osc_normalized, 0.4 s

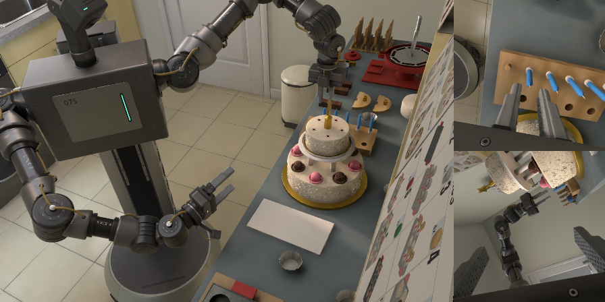R 364 320 961, -48 86 18, -36 0 -93, 110. L 107 716 970, 0 0 -100, 65 76 0, 22. Base. Camera 1135 226 1758, -74 10 -66, 22 97 -10

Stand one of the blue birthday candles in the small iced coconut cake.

[0.000, 0.000, 0.000, 0.000, 0.000, 0.000, -1.00, 0.001, 0.002, -0.229, 0.000, 0.000, 0.000, 0.60, 0.000, 0.000, 0.000]
